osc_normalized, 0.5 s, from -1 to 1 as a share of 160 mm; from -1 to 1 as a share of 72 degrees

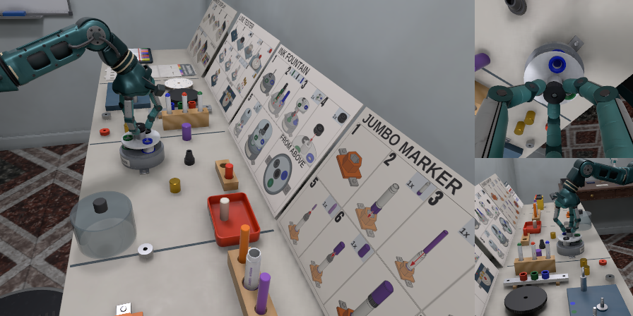R 488 102 941, 0 0 -100, -100 -7 0, 27, tips 0 -21 153, 20 11 153, -19 11 153. Camera 447 -706 1361, 31 78 -55, 94 -34 4

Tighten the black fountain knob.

[0.000, -0.001, -0.006, -0.001, 0.001, -0.459, 0.89, 0.000, 0.133, -0.066, -0.131, -0.080, -0.093, 0.137, -0.079, -0.098]
